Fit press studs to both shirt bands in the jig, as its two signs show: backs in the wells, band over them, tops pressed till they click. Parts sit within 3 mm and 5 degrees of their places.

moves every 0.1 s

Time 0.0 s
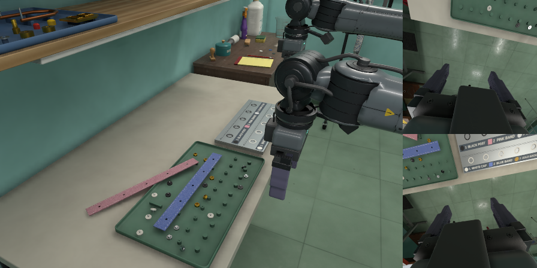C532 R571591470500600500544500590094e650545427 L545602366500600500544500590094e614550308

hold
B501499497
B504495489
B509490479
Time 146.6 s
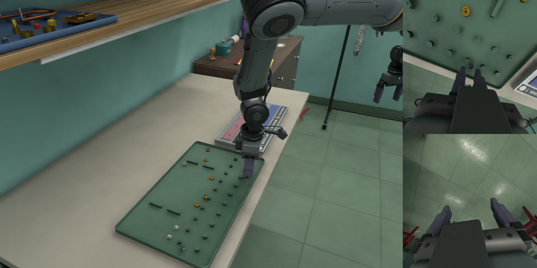C532 R713653565500600500597500524094e730607477 L540654438500600500519500598023e535525393

L500504501
L500509501
L500510500
L500508500
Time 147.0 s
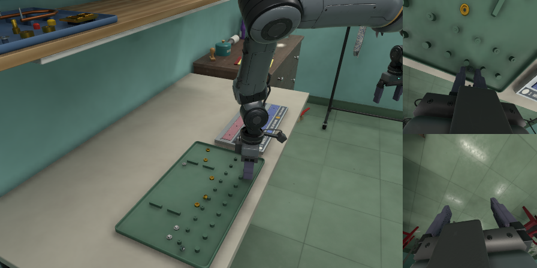C532 R713653565500600500597500524094e730607477 L540658438500600500519500598023e534526394

L500506500
L500504500
hold
hold
L500500500500500500486
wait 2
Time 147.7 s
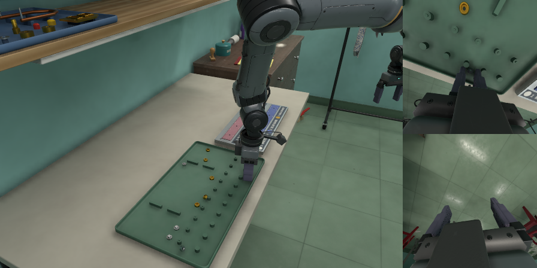C532 R713653565500600500597500524094e730607477 L540659438500600500519500598023e534528395

hold
hold
hold
hold
L500500500500500500495
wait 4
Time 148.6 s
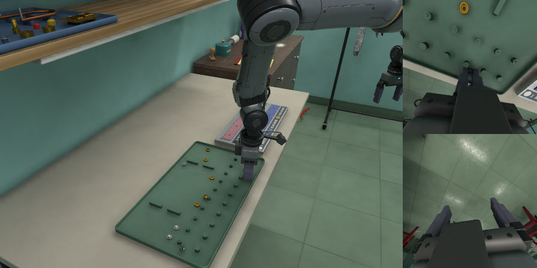C532 R713653565500600500597500524094e730607477 L540659438500600500519500598013e534528395

Re500499500 Le499497504
hold
hold
Re500500499 Le499497504
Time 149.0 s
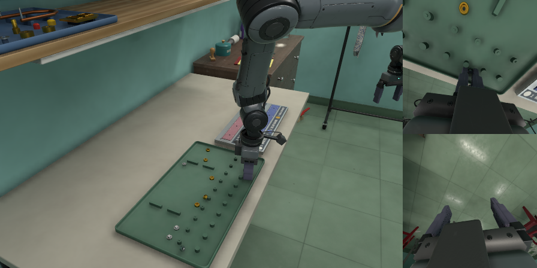C532 R713653565500600500597500524094e730607477 L540659438500600500519500598013e534527396

hold
hold
Re500500499 Le499497505
L499499500
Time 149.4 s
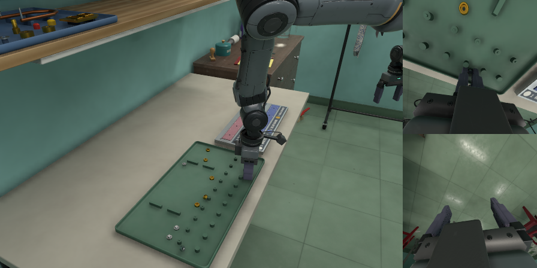C532 R713653565500600500597500524094e730607477 L540659438500600500519500598013e534526398

L500493499
L500484502
L502482511
L504485523500501500500
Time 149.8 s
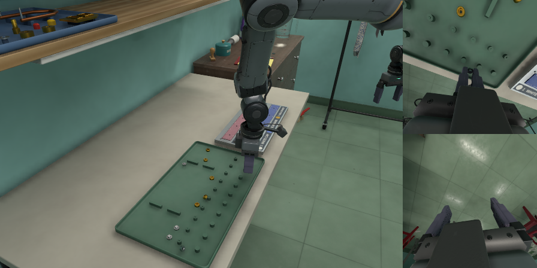C532 R713653565500600500597500524094e730607477 L541653441500600500519500598013e534522398

L508492536499503500500
L510498546499503500500
L511500551500503500500
L511500551500503500500
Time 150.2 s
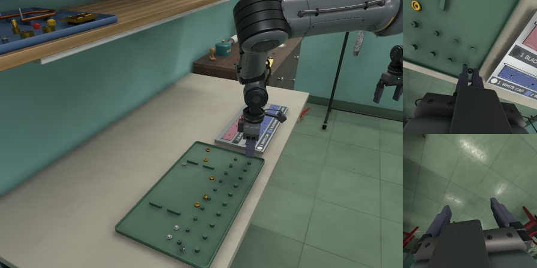C532 R713653565500600500597500524094e730607477 L544652462500600500524500597013e533534403

L511500551500503500500
L511500551500503500500
L511500551500503501500
L511501551500503501500
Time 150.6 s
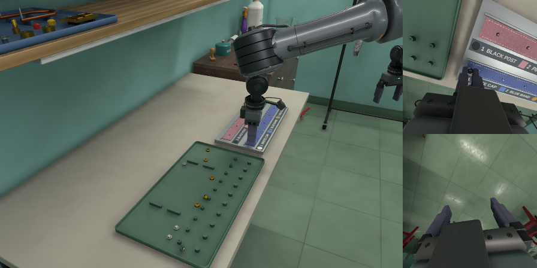C532 R713653565500600500597500524094e730607477 L549652484500600500528500596013e535553416

L510501551500503500500
L510500551500503500500
L511500551500503500500e517516546
L511500551500503500500e517506548
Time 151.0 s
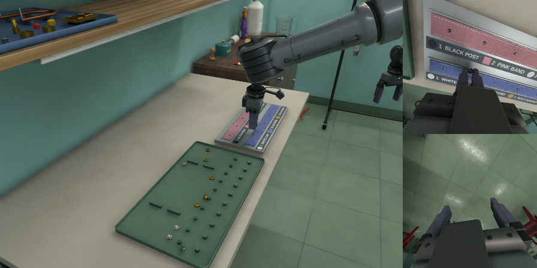C532 R713653565500600500597500524094e730607477 L553652507501600499533500595013e542564436

L510500551501503501500e519502548
L510500551501503501500
L511500551500503500500
L511500551500503500500
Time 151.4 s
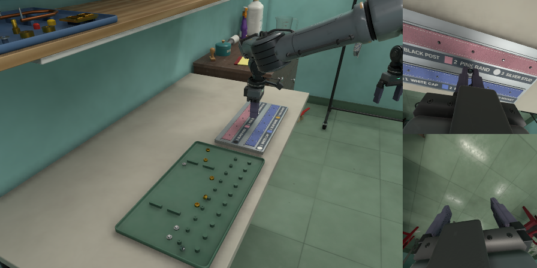C532 R713653565500600500597500524094e730607477 L557652530501600499537500593013e552564458

L510500550501503501500
L509500547500503501500
L507501536500502500500
L505500523
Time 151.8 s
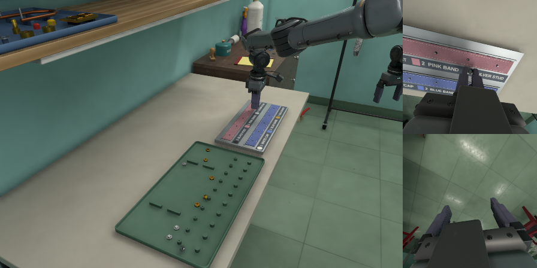C532 R713652566500600500597500524094e730607477 L561652549501600500541500591013e569560479

L502501514
L500500514501501501500
L498497519502501501500e529490520
L502500515501501501500e529489518
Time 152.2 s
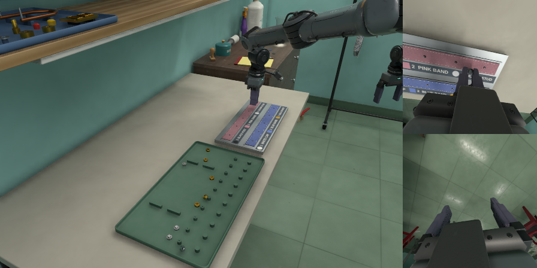C532 R713653565500600500597500524094e730607477 L561651556500600501542499591013e581556488

L507506508499501500500e514496508
L504504511e501501500
L502504516500501500500e500505498
L503504518500501500500e502509497
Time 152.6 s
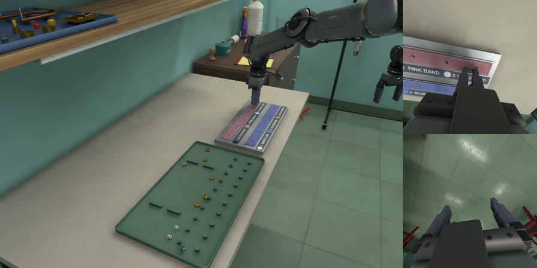C532 R712653565500600500597500524094e730607477 L563653561500600500543500590013e584555490

L503504512499501500500e503511497
L501503506e502509497
L499501503
hold
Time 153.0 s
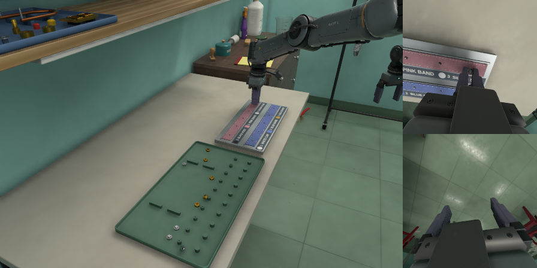C532 R713653565500600500597500524094e730607477 L563654563500600499544501590013e585559489

hold
hold
R500501500 L500499500
R500504500e500505500 Le498501501
R500508500e500510500 Le497503502
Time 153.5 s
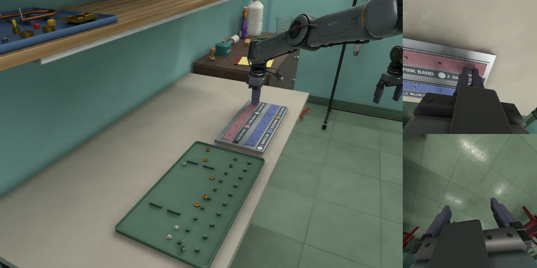C532 R713653565500600500597500524094e730607477 L563654564500600500544500590013e585559489

R500511500e500512500 Le497504502
R500510500e500510500 L500500500e498503502
R500506500e500507500 Le499502501
R500502500
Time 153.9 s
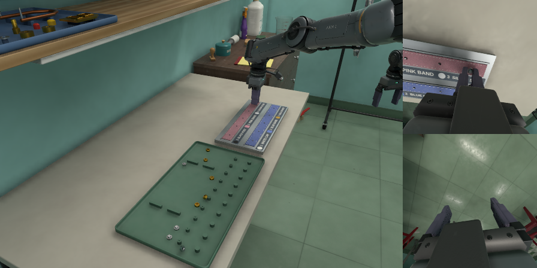C532 R713657565500600500597500524094e730612477 L563654564500600500544500590013e584561490

hold
hold
hold
L502499501
L503498502501499500500e499504498
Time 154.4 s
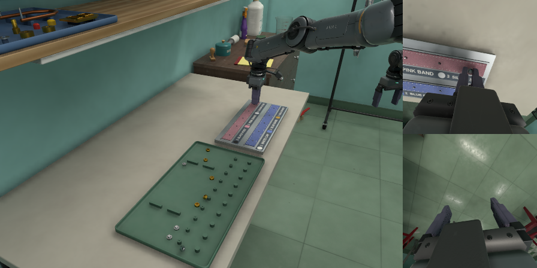C532 R713658565500600500597500524094e730612477 L564653564500600500544500590013e584561490

Le499504498
L500500500
hold
hold
L500503500e500505498
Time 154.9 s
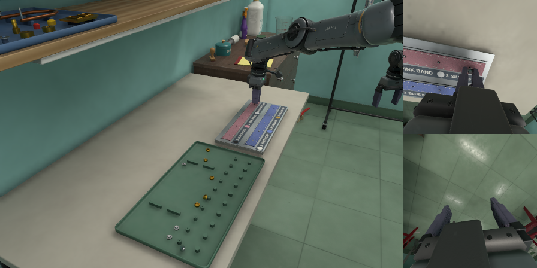C532 R713658565500600500597500524094e730612477 L564653564500600500543500590013e584561490

L499506500e500508497
L499506500e500508497
L500503500500500500510e500507497
L500502500500500500506e500504498
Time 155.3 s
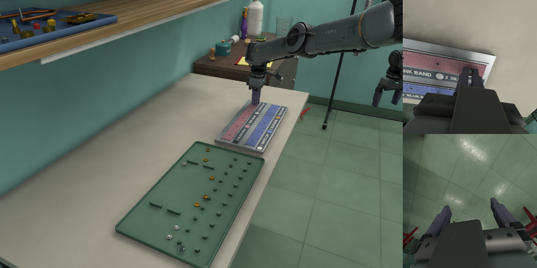C532 R713658565500600500597500524094e730612477 L564655564500600500543500590013e584565488

hold
L500500500
hold
hold
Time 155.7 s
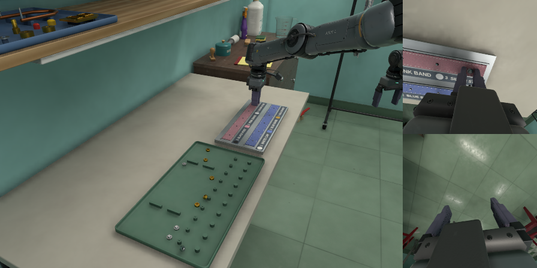C532 R713658565500600500597500524094e730612477 L564656564500600500543500590019e584565488

hold
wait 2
L499495501e498502498
L498491501e497503497
L497494501e498502498
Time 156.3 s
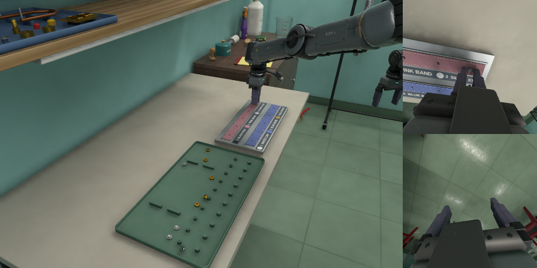C532 R713657565500600500597500524094e730612477 L564653565500600500543500590019e583566488

L497498501e499501499
Le500501500
hold
L500500500500500500482
hold
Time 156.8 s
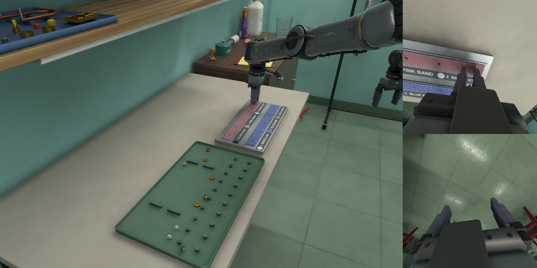C532 R713658565500600500597500524094e730612477 L563653565500600500543500590019e583566487

hold
hold
hold
hold
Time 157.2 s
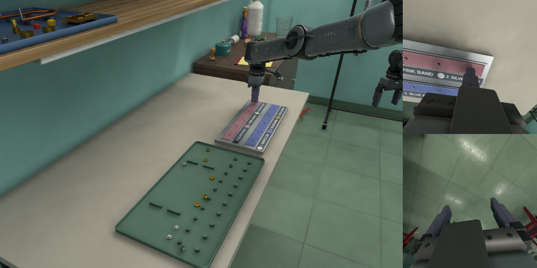C532 R713658565500600500597500524094e730612477 L563653565500600500543500590000e583566488

hold
L499503500
L499507500e502506498
L501508500e502509496
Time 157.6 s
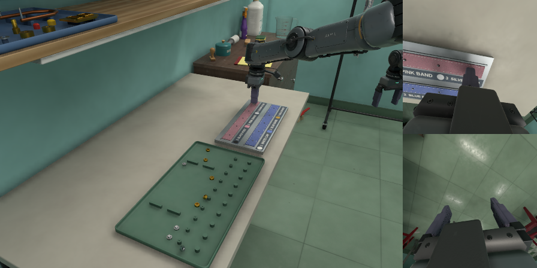C532 R712657565500600500597500524094e730612477 L562654565500600500543500590000e583567487

L501510498e503508498
L501513498e503508497
L502516497500500500500e503509497
L502516497e503508498
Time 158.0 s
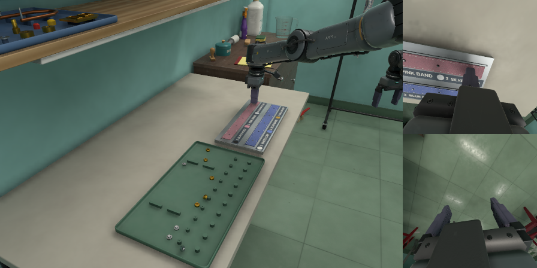C532 R712658565500600500597500524094e730612477 L562654565500600500543500590000e584568487

hold
hold
hold
R501494500e500495500 L502511497e502502498
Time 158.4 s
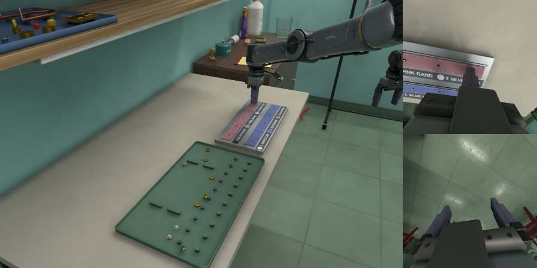C532 R712658565500600500597500524094e730612477 L562654565500600499543500590000e584568487

R501486500e500487500 L502503498e502493498
R501479501e500481501 L502492498e501487498
R501477500e500479501 L501482499e500484497
R500478500e500479500 L499478501e499481498
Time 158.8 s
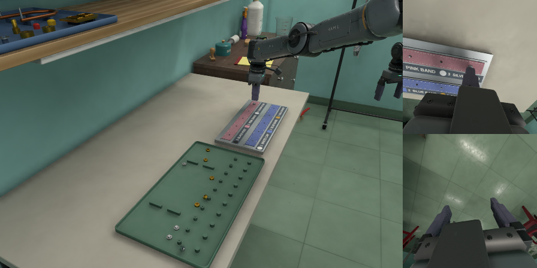C532 R713648565500600500597500524094e730605477 L563649564500600500543500590000e584563486

R499484500e500480499 L499483501e501479500
R500492500e500487499 L500491500e501487501
hold
R500501499
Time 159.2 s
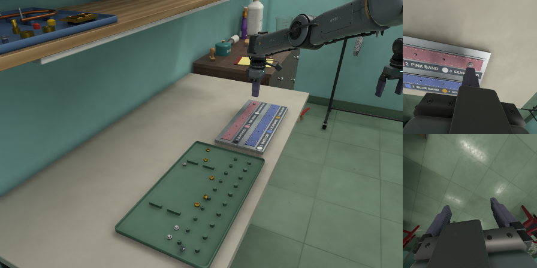C532 R713645565500600500597500524094e730599477 L563646564500600500543500590000e584558486

L500500500
hold
hold
L495501494500499501500
L489501486500497503510
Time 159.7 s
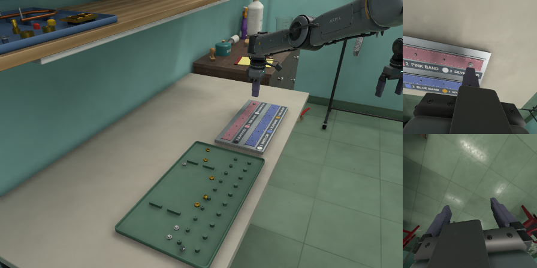C532 R713645565500600500597500524094e730599477 L562646564499600500543500590000e584559485

L481502473500495506506
L473502463501493508507
L468503457501492509500
L467503455501491509500
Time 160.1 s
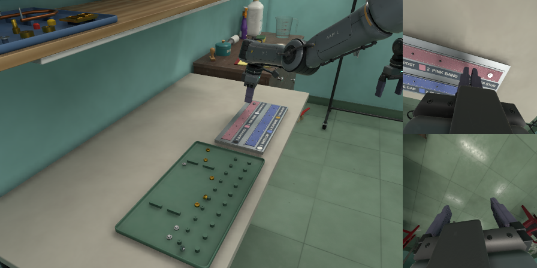C532 R713645565500600500597500524094e730599477 L551646549488599501533503594004e577574469

L467502454501491509505
L466502454500491510500
L466502454500491510500
L467502455501491510503
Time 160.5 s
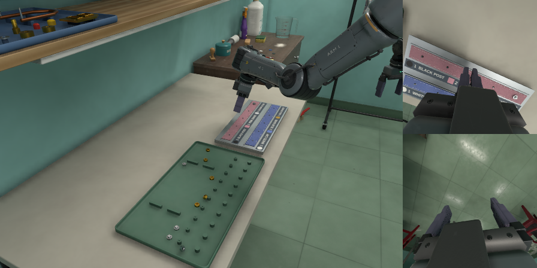C532 R713645565500600500597500524094e730599477 L537647528473596499519506598008e573585450

L467502455501491509500
L467502454500491509500e484504460
L466501455500491510500e482499460
L467501455501491510505e482496458
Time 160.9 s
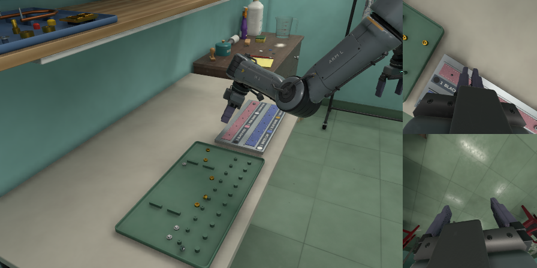C532 R713645565500600500597500524094e730599477 L523648507460591495505507600011e567588432

L468502454501491510500e481493458
L467502454501491510500
L467501455501492509500
L467501454501492509504
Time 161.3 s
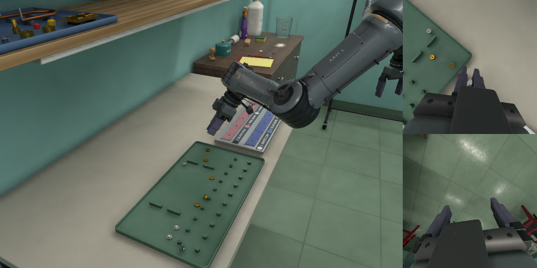C532 R713645565500600500597500524094e730599477 L509648487447585490490505599016e559583413

L467501454501491510500
L468501454501491510500
L469501455501491510500e483474475
L470502456500492509500
